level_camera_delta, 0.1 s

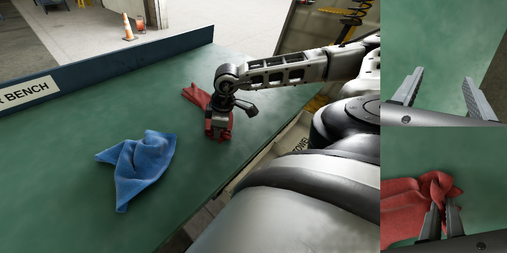R 91 422 379, 0 100 3, -20 3 -98, 8. L -426 226 -24, 0 100 0, 69 0 -72, 59. Base. Head -43 46. Camera 657, 0 72 70, 100 0 0

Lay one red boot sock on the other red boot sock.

R501499501499500499500 L500500500 B500500500
